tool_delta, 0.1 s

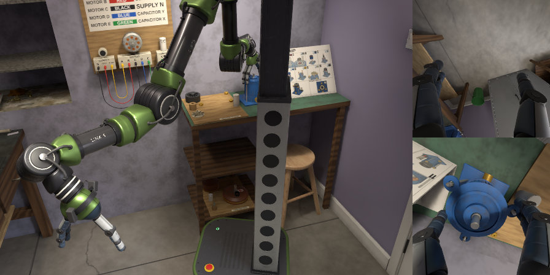R 242 664 1877, 4 100 -2, -72 1 -70, 121, tips 0 -70 145, 12 66 147, -12 71 146. L -305 597 579, 0 100 0, 98 0 -19, 126, tips 0 75 145, 12 -74 147, -12 -74 147. Base. Camera 806, -2 49 87, 100 5 0

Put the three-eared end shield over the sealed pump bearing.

R500500500500500500505t500497501i500506500m500504500 L500500500500500500500 B500500500
